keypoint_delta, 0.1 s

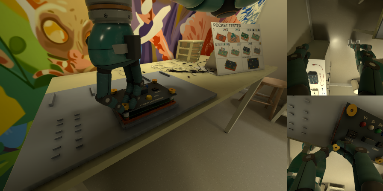R -43 133 185, 2 100 2, 58 -3 81, 7, tips 0 -13 145, 12 12 147, -12 11 146. L -557 -180 -146, 0 100 0, 86 0 52, 126, tips 0 75 145, 12 -74 147, -12 -74 147. Base. Head -31 31. Camera 206, 0 51 86, 100 0 0

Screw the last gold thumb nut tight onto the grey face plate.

R498500502501500511505500485t500523488i500481491m500483492 L500500500 B500500500 E501500
